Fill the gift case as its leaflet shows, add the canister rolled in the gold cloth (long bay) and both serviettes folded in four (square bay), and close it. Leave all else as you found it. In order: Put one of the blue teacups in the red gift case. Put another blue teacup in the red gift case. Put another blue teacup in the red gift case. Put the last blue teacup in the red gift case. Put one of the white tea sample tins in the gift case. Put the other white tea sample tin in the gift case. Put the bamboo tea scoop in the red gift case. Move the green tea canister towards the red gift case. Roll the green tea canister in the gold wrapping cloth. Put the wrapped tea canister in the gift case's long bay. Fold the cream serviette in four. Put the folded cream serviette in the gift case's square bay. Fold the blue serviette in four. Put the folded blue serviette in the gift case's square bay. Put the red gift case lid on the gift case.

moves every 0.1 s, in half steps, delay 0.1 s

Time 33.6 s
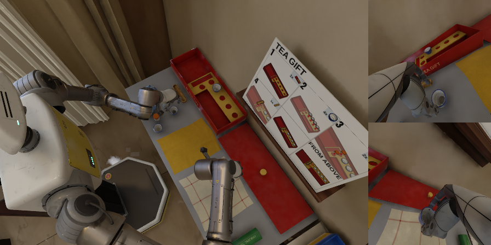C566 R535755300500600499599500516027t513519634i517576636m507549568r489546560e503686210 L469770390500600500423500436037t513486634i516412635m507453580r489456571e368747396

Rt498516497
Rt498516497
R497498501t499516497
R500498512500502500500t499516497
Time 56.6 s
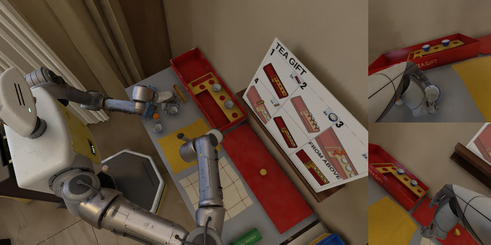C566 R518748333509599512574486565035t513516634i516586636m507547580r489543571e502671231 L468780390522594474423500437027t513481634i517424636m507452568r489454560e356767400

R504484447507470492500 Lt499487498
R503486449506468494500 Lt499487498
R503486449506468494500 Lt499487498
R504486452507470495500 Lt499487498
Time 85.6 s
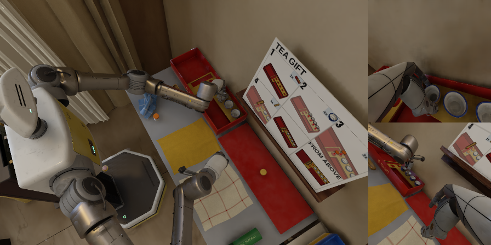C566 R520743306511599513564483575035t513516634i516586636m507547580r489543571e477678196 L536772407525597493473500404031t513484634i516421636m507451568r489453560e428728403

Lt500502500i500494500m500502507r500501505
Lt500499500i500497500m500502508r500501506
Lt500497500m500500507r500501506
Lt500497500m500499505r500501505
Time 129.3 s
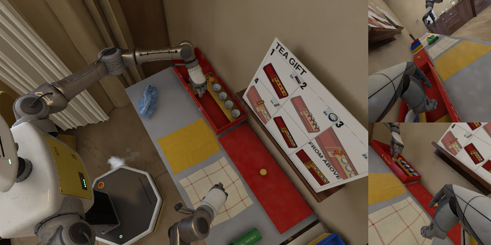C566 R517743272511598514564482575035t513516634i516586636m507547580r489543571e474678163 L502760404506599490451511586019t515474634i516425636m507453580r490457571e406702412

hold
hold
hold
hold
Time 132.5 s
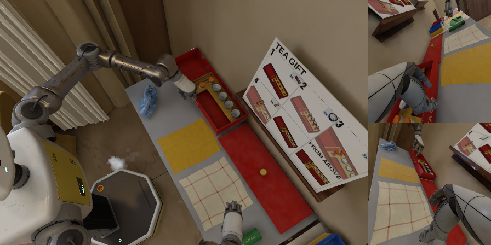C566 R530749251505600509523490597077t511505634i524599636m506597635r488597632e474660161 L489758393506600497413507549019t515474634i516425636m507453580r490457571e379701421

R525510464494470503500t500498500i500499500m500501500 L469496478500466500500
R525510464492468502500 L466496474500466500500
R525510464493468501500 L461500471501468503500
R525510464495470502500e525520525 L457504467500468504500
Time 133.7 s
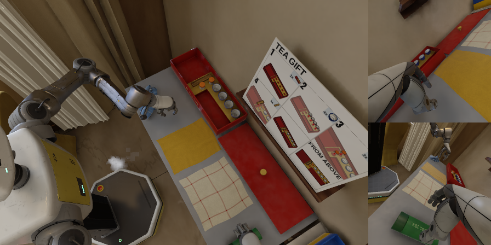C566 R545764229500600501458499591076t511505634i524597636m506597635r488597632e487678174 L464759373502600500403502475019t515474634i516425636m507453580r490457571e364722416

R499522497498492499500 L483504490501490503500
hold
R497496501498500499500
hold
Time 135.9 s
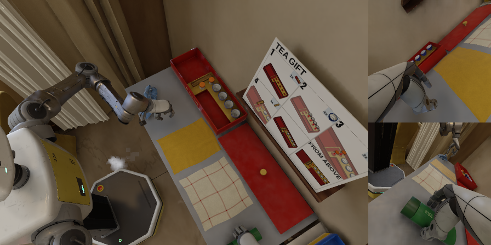C566 R546781228500600500451500587063t512512634i524590636m507590635r489592632e490689181 L461761370500600500406500467019t515474634i516425636m507453580r490457571e365725413

hold
Rt500501500i500499500m500498500r500498500
Rt501504500i500496500m500495500r500495500
Rm500495500
Rt501504500i500495500m500495500r500495500
Rt500498500i500495500m500495500r500495500
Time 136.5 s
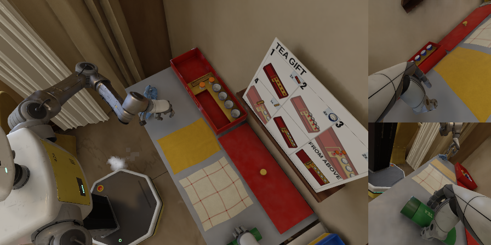C566 R546781228500600500451500587058t513514634i524588636m507587635r489588632e490689181 L461761370500600500406500467019t515474634i516425636m507453580r490457571e365725413

Ri500495500m500495500r500495500
Ri500495500m500495500r500495500
Ri501495500m500495500r500494500
Ri501494500m500495500r500494500
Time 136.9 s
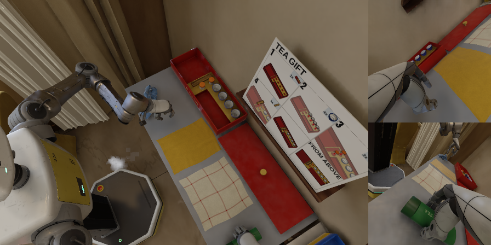C566 R546781228500600500451500587053t512512634i524582636m507580635r489582632e490689181 L461761370500600500406500467019t515474634i516425636m507453580r490457571e365725413

Ri500494500m500500499r500494500
Ri500494500m500501500r500494500
Rt501506500i500498500m500498500
Rt501515499i499495499m500495500r500498499
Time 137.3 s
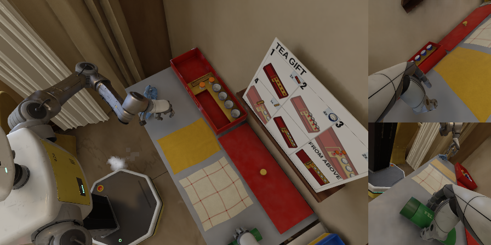C566 R546781228500600500451500587051t512510634i525576636m507578635r489575632e490689181 L461761370500600500406500467019t515474634i516425636m507453580r490457571e365725413

Rt502523497i499492497m500493498r500497499
Rt502524497i499490497r500496499
Rt502524496i499487497m500493498r500496499
Rt502524496
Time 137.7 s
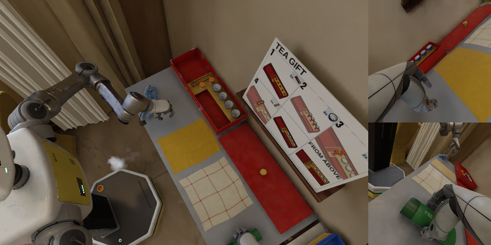C566 R546781228500600500451500587047t512513634i525576635m507576635r489575632e490689181 L461761370500600500406500467019t515474634i516425636m507453580r490457571e365725413

Rt502524496
Rt502523497
Rt501523497
Rt501524497
Rt501524496
Rt501524496
Rt501524496
Rt501524496
Rt501524496
Rt501524496
Rt501524496
Rt501524496
R497494501t501524496
R497478501t501524496 L496498503
R496456503t501524496 L495500502
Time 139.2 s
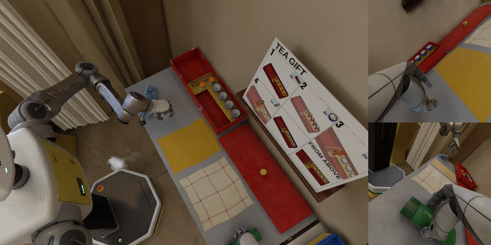C566 R546781228500600500451500587046t512513634i525575636m507575635r489575632e490689181 L461761370500600500406500467019t515474634i516425636m507453580r490457571e365725413

R493434508t501524496 L492500502
R488424518500504500500t501524496 L491500504
R477444542500516500500t501524496e492462482 L491500504
R466472566500528500500t501524496e491470483 L492500502
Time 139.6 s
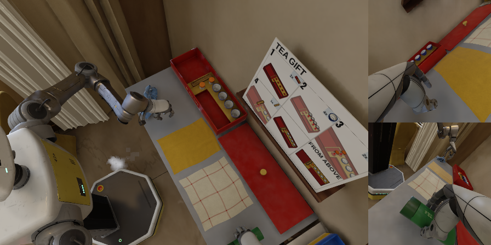C566 R545769230500600500452500588046t512513634i525575636m507576635r489575632e489682177 L460761371500600500406500467019t515474634i516425636m507453580r490457571e364725414

R459490578500532500500t501524496e494480490 L494500503
R457496581502532501500t501524496e497484494 L494500503
R456498583503532499500t501523496e502484501 L494500503
R457498581501530498500t501523496 L492500502
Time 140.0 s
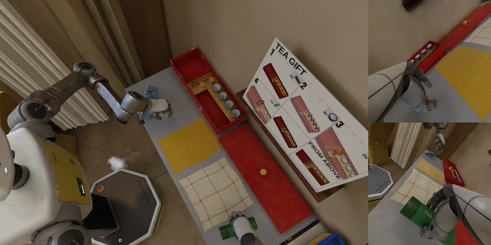C566 R537766245500600499472501596046t512513634i525575636m507576635r489575632e487676174 L459761371500600500406500467019t515474634i516425636m507453580r490457571e363725414

R457496581501530498500t501523497 L492500502
R456498583503532499500t501523497 L491500504
R457498581503532499500t501524497 L493500505
R456498583501532498500t501524496 L494500503
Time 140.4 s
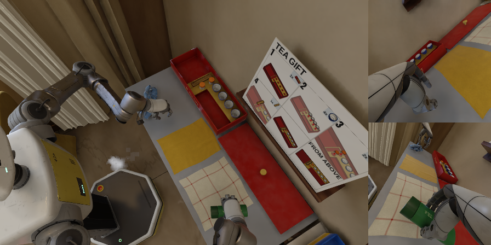C566 R529766263500600499496501600046t512513634i525575636m507575635r489575632e488672176 L458761372500600500406500467019t515474634i516425636m507453580r490457571e362725414

R455498585501530498500t500524496 L494500503
R452498585503530499500t500524496 L492500502
R454500582503532499500t500524496 L492500502
R456500583503532499500t500524496m499493498 L493500501
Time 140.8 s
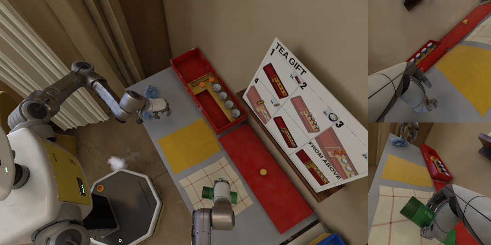C566 R520766280500600499518502598046t512513634i525575636m507576635r489575632e491677181 L457762373500600500406500467019t515474634i516425636m507453580r490457571e360725415

R459500582504532497500t500524496 L493500501
R459500582502532497500t500524496 L494500503
R457500581501532498500t500524496 L494500503
R458498584501530498500t500524496 L492500502
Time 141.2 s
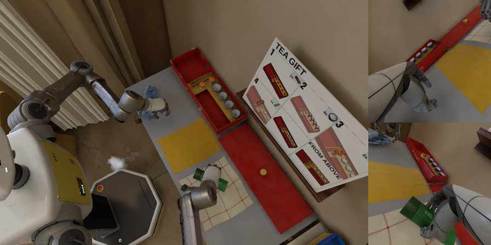C566 R511766298500600500541500591046t512513634i525575636m506575635r488575632e494694189 L456762373500600500406500467019t515474634i516425636m507453580r490457571e359725415

R456500583501530498500t500524496 L492500502
R456500583501532498500t500524496e509558599 L492498502
R457500581498532499500t500524496 L494500503
R459500582498532499500t500524496 L495500502
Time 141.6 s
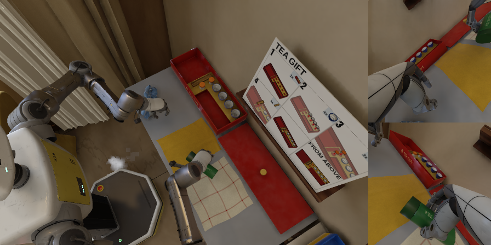C566 R503766316500600500561500579046t512513634i525575636m506575635r488575632e496708207 L455762374500600500406500467019t515474634i516425636m507453580r490457571e357725415

R460504580499532497500t500524496 L493500501
R457512577501530498500t500523496 L493500501
R458530571500528500500t500523496e473546602 L493500501e495492504
R464548560498526499500t500523496e468544590 L493500501
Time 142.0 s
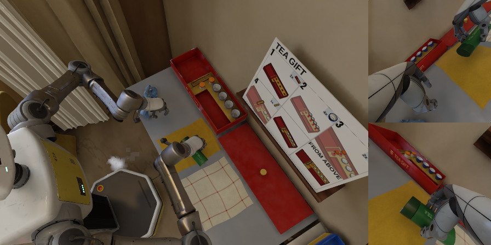C566 R494768333500600500578500563046t512513634i525575636m506575635r488575632e494719229 L454763374500600500406500467019t515474634i516425636m507453580r490457571e356725415

R473548544499520497500t499524497e468538565 L496498500498500499500
R482538529501514498500t499524497 L497498498
R490518513t499524497 L497498498
Rt499524496m500493498
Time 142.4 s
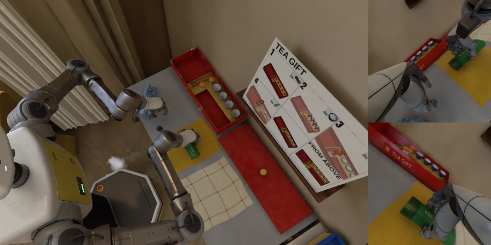C566 R489777344500600500587500550046t512513634i525575636m506575635r488574632e488727244 L453763375500600499406500467019t515474634i516425636m507453580r490457571e355723416

Rt499524496
R499498497t499524496
Rt499524496
Rt499524496
R500498496t499524496 L500496496
Rt499524496
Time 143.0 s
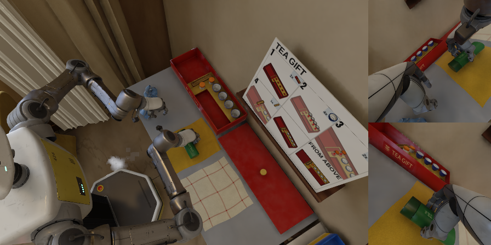C566 R488778344500600500587500549046t512513634i525575636m506575635r488575632e487728245 L452763375500600499406500467019t515474634i516425636m507453580r490457571e354723416

R500498496t499524496
Rt499524496
Rt499523496
Rt499523496
R499498497t499523496
R499500497t498524496
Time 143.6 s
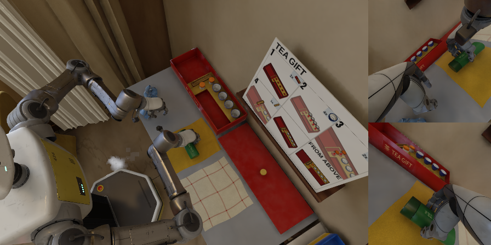C566 R488778344500600500587500549046t512513634i525575636m506575635r488574632e487728244 L453763375500600499406500467019t515474634i516425636m507453580r490457571e355723416

R499502497t498524496
R499504497t498523496
R499504497t498523496
R499504497500502500500t498523496
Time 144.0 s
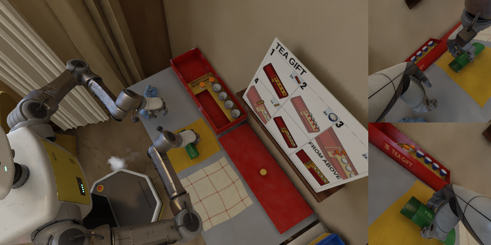C566 R488779344500600500587500549046t512513634i525575636m506575635r488574632e487728244 L453763375500600499406500467019t515474634i516425636m507453580r490457571e355723416

R499504497t498523496
R499502497t498523496
R499502497t498523497
R499504497t498523497
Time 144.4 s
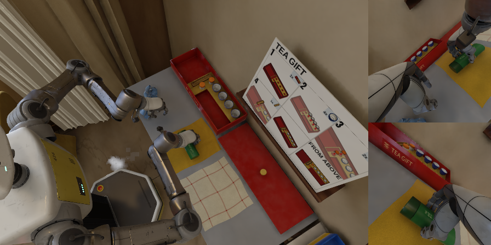C566 R488780344500600500587500549046t512513634i525575636m506575635r488574632e486729244 L453763375500600499406500467019t515474634i516425636m507453580r490457571e355723416

Rt498524496i499488497
R499500497t498524496
Rt498524496
Rt498524496
Rt498524496
R499500497t499512499i499494499m500496499r500498500
Rt500499500i500499500m500499500r500499500
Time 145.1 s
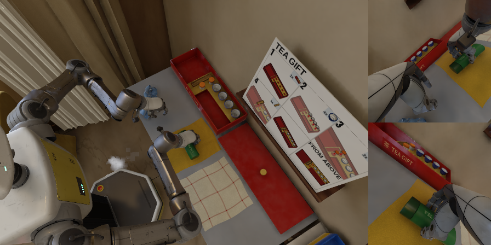C566 R488781344500600500587500549046t512513634i525575636m506575635r488574631e486729244 L453763375500600499406500467019t515474634i516425636m507453580r490457571e355723416

Ri500501500m500501500r500501500
Ri500505500m500505500r500504500
Rt499496500i500510500m500510500r500506500
Rt499497500i500510500m500510500r500510500 L499498497
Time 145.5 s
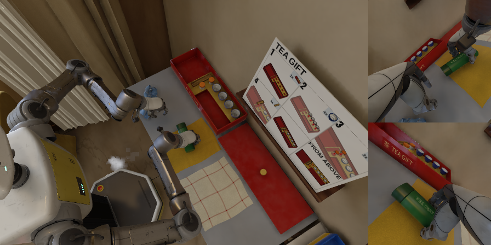C566 R488781344500600500587500549050t512512634i525578636m506578635r488577632e486729244 L453763375500600499406500467019t515474634i516425636m507453580r490457571e355723416

Rt499494500i500512500m500510500r500513500
Rt499493500i500510500m500510500r500513500
Rt499495500r500509500
Rt500499500
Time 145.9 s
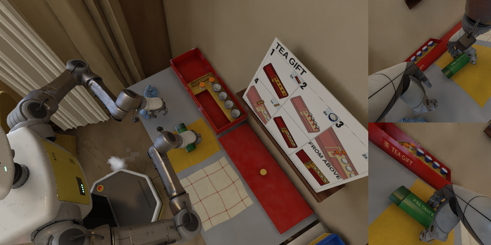C566 R488781344500600500587500549070t511505634i525592636m506591635r488592632e486729244 L453763375500600499406500467019t515474634i516425636m507453580r490457571e355723416

Rt500501500
Rt500503500m500501500
hold
Rt500503500
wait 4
Li500498500m499500501
Lt498508502i501489502m499501511r500501505
Lt496521502i504476502m498488535r499498528
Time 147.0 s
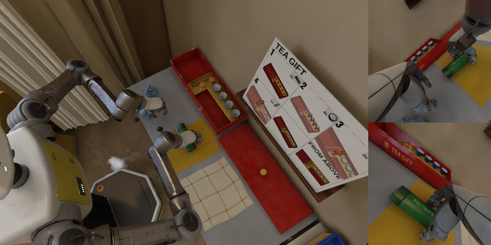C566 R488781344500600500587500549069t512508634i525593636m506594635r488594632e486729244 L453763375500600499406500467020t514475634i517423636m507453580r490457571e355723416

Lt495530500i504473500m498456550r498477552
Lt496526497i506477497m500442541r496438552
Lt498516497i505486497m501454518r500439530
Lm502476502
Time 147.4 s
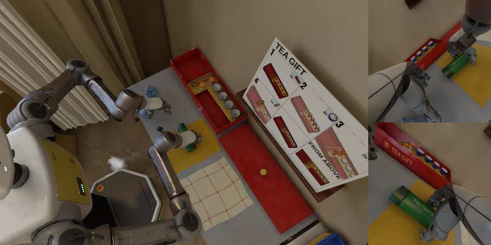C566 R488781344500600500587500549069t512508634i525593636m506594635r488594632e486729244 L453763375500600499406500467091t509506634i522392636m505405635r486417632e355723416

Lm501488500r502483498
Lr501491499
hold
R499496497
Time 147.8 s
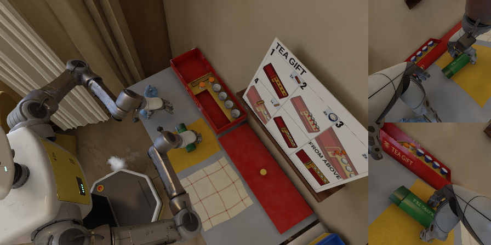C566 R488781344500600500587500549069t512508634i525593636m506594635r488594632e486729244 L453763375500600499406500467104t509510633i525388635m506388636r489388632e355723416

R499484497
R499472497
R497458496
R496450491e517476498
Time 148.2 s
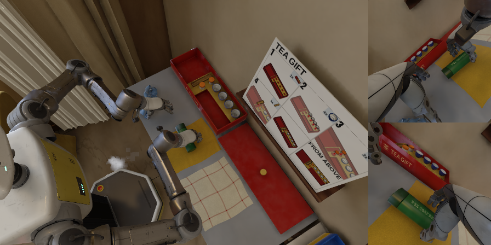C566 R488777344500600500587500549069t512508634i525593636m506594635r488594632e487728244 L453763375500600499406500467104t509510633i525388635m506388636r489387632e355723416

R492456473500496500500
R487472454500494500500
R486484444500494500500
R485488446499494502500
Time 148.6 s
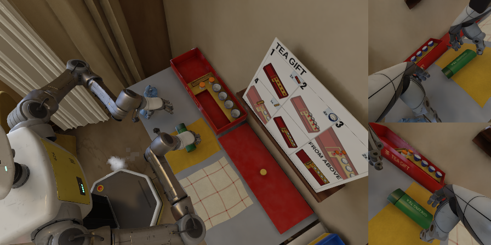C566 R486770337500600500586499551069t512508634i525593636m506594635r488594632e490725240 L453763375500600499406500467104t509510633i525388635m506388636r489387632e355723416

R488492456499496502500
R492496470
R495496484498498499500
hold
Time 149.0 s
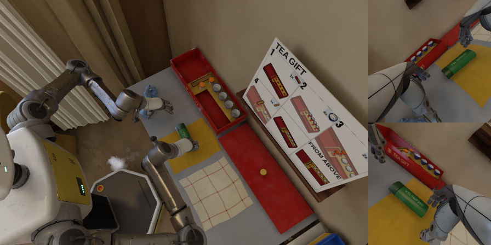C566 R484768329500600500585500553069t512508634i525593636m506594635r488594632e490725231 L453763375500600499406500467104t509510633i525388635m506388636r489387632e355723416

hold
R497500496 L499498497t500498501i500501501
R495500493t501503500i500497500m500496500r500497500 L499500490t501494501i500506501m500503500r500504500
R493500487t501507500i500493500m500493500r500493500 L499502481t501491501i500510501m500507500r500507500
R489500478502498501500t502510500i500490500m500490500r500490500 L500506470502498501500t502490501i500509500m500510500r500510500
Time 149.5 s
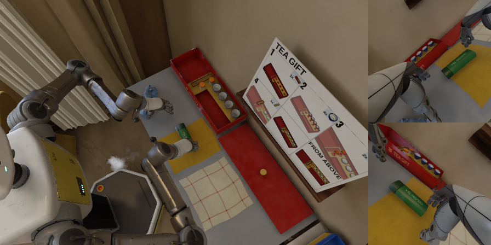C566 R484768328500600500584500554068t512509634i525593636m506593635r488594632e490725230 L453763374500600500406500467103t509508633i525390636m506388636r489388632e355724416

R486502472t502511500i500490500m500489500r500489500e502498476 L502508464t501493500m500511500r500510500
R485502469500498500500t502510500i500490500m500489500r500489500 L503510463500496500500i500505499m500510500r500510500
R486500472t502509500i500493500m500489500r500489500 L501510462500496500500i500507499m500510499r500510500
R483502472499498502500t501508500i500494500m500495500r500494500 L501510462t498513498i500510500m500511500r500511500
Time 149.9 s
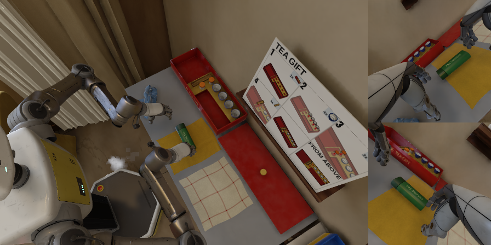C566 R481769323500600500584500555043t514521634i525580636m506580635r488580632e490725226 L453765368500600500406500465080t511497636i524401636m506402636r489401632e359729412

R484502471t500502500i500495500m500496500r500496500 L501510462500498500500i500510500m500511500r500511500
R484502471500496500500t500502500m500499500 L500510463500496500500i500510500m500511500r500511500
R484504471t500503499i500496499m500497499 L501508462i500511500m500511500r500511500
R484504471t500500501i500499500m500499500 L503510463502498501500i500511500m500511500r500511500
